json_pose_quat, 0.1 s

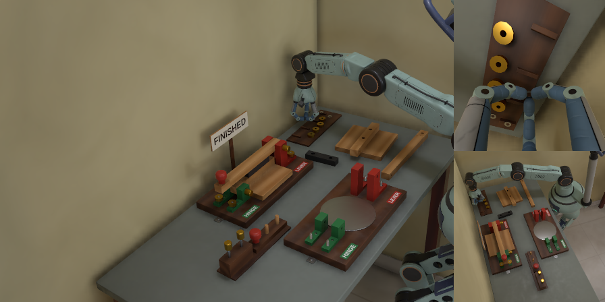R 589 -330 37, 0 1 -100, 92 -40 0, 10, tips 0 -13 133, 11 6 133, -11 6 133. Base. Camera 45 1612 1150, 36 -77 -52, -92 -37 -9
{"arm": {"position": [0.589, -0.330, 0.037], "rotation": [0.003, -0.836, -0.549, -0.002], "gripper": 0.010, "thumb": [0.000, -0.013, 0.133], "index": [0.011, 0.006, 0.133], "middle": [-0.011, 0.006, 0.133]}, "base": [0.000, 0.000, 0.000]}

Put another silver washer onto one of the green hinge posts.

{"arm": {"position": [0.585, -0.314, 0.078], "rotation": [0.003, -0.836, -0.549, -0.001], "gripper": 0.000, "thumb": [0.000, -0.010, 0.130], "index": [0.006, 0.003, 0.130], "middle": [-0.006, 0.004, 0.130]}}
